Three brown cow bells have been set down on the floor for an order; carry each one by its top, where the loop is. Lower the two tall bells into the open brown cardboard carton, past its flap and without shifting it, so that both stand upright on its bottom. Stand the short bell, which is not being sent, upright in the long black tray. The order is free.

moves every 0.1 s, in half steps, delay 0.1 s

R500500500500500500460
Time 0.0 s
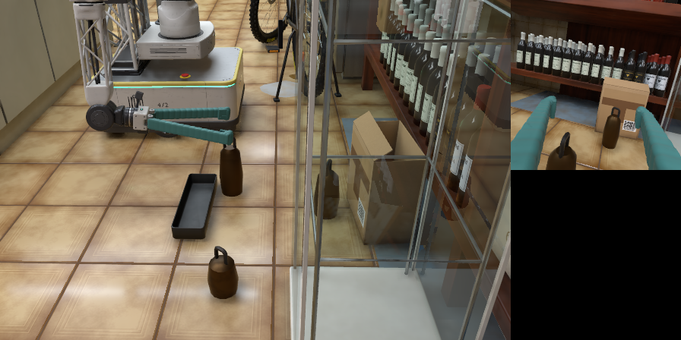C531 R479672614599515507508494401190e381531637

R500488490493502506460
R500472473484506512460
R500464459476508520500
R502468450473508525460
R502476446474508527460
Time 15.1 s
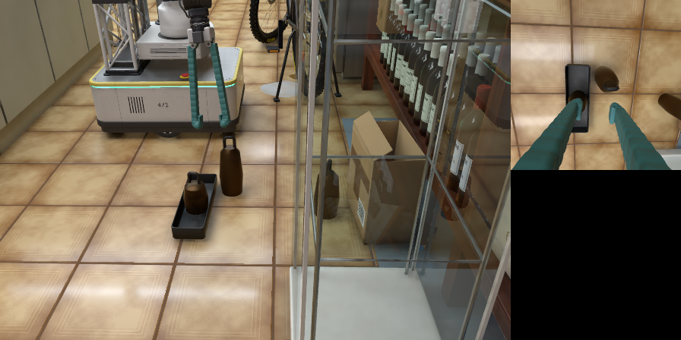C531 R465675624506598479599492489066e446453693

R563520539521484511500
R547518534517486510500
R528514524
R511506510504496501500
R500500502
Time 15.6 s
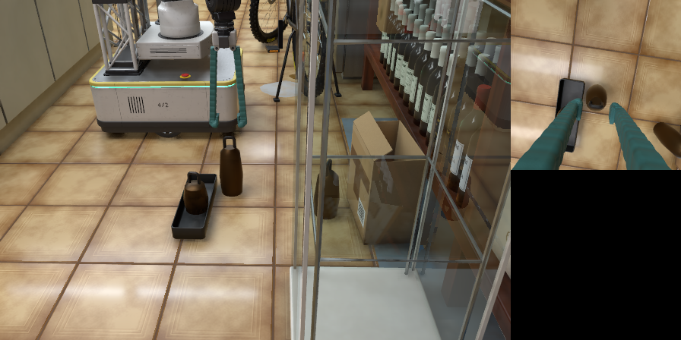C531 R475679632499600491600501498066e457457691

hold
hold
hold
hold
R502502501
hold
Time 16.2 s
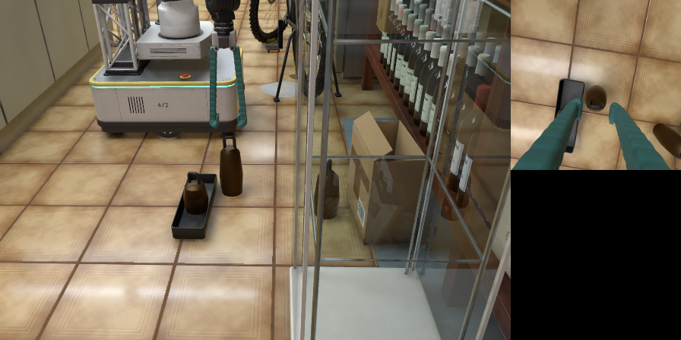C531 R476679632500600491600500498066e457457691

hold
hold
R499516496
R499534494
R499548494
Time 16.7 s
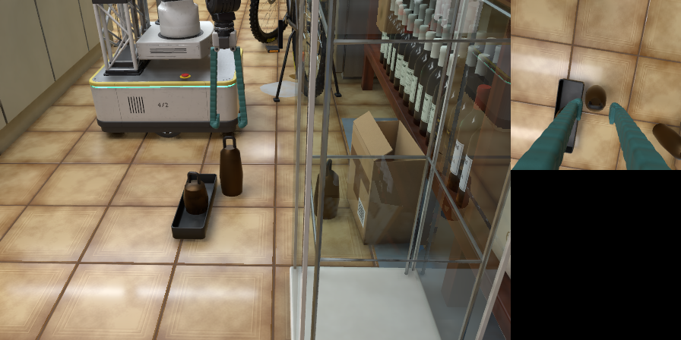C531 R476681631500600491600500498066e458459688

R499550494
R501546494
R501540496
R501530498
R500526498
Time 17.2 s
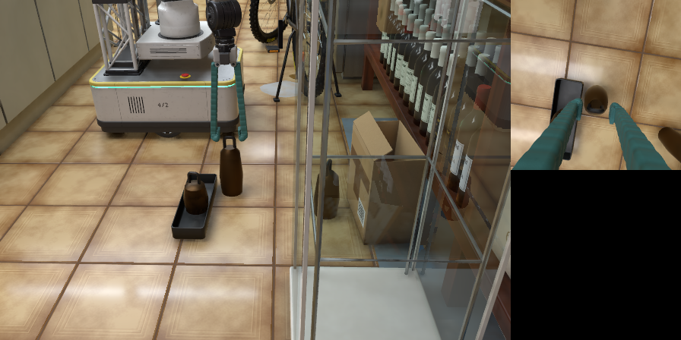C531 R476693630499600492600500498066e461468680

hold
R500504500
hold
R500500500
hold
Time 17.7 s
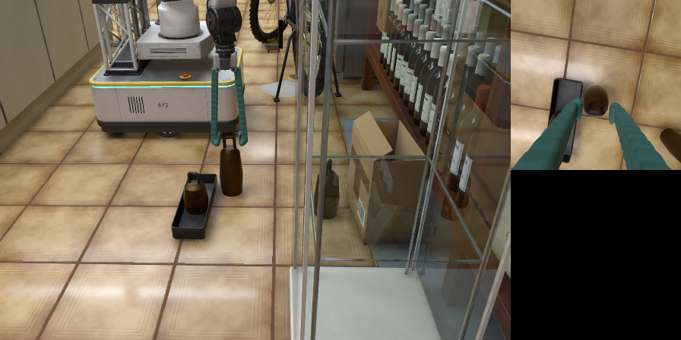C531 R476696630500600491600500498066e461469679

hold
hold
R498498499
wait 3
R500500502500500500460
R500500502500500500460
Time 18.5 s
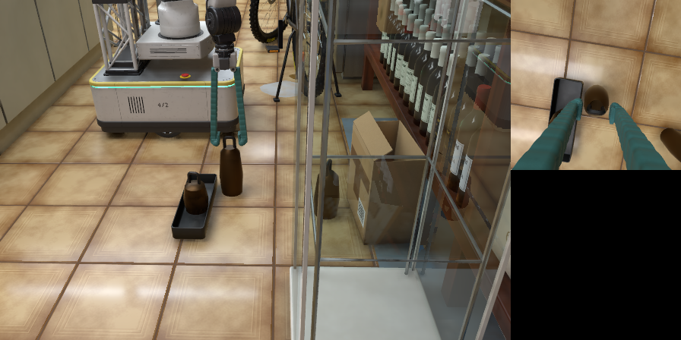C531 R475696629500600491600500498066e461469679

R500500500500500500460
hold
R500500500500500500460
R500498500500500500460
R500498500500500500460
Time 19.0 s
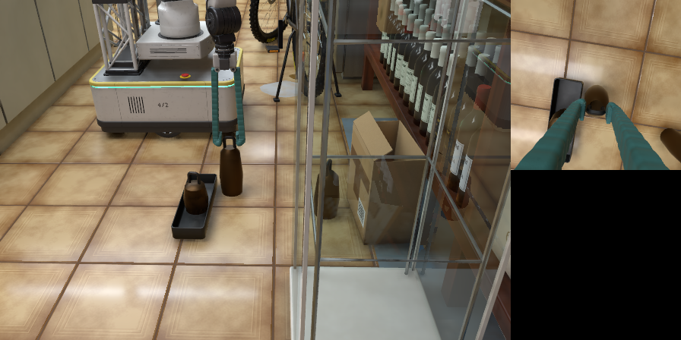C531 R475696629500600491600500498046e461469679

R500498500500500500490
R500498500500500500490
R500498500500500500490
hold
hold
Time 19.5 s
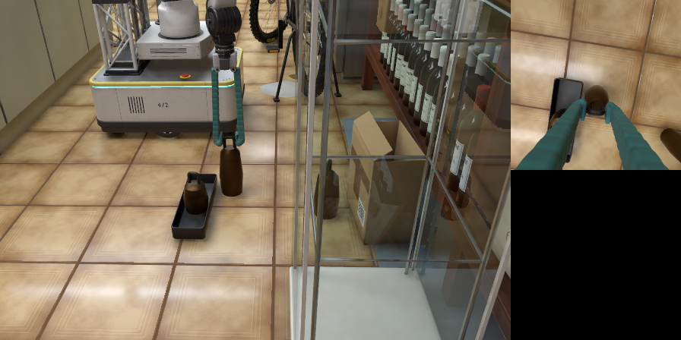C531 R475696629500600491600500499045e461469679

hold
hold
R502482500
R502464500
R505442497500498500500
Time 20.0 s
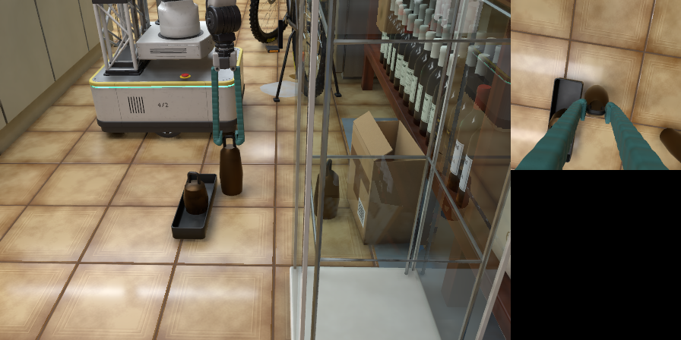C531 R475691629499600492600501498045e460467681

R511426495500496498500
R525412492500490498500
R538406487500484500500
R547406483500480500500
R555410481500476498500
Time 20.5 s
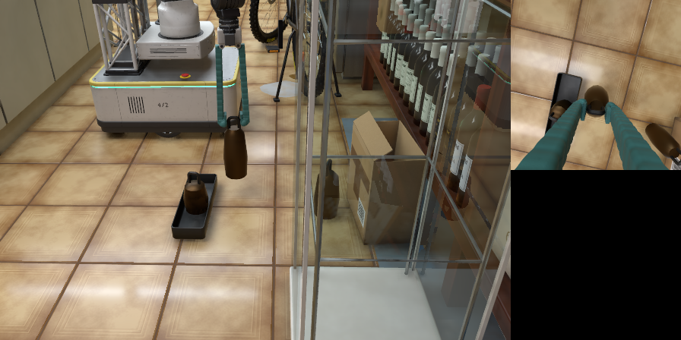C531 R483671627500600492600501509045e459454695

R561412481500474498500
R566414476500474498500
R570418475500472498500
R572420475500470498500
R572424475500470498500
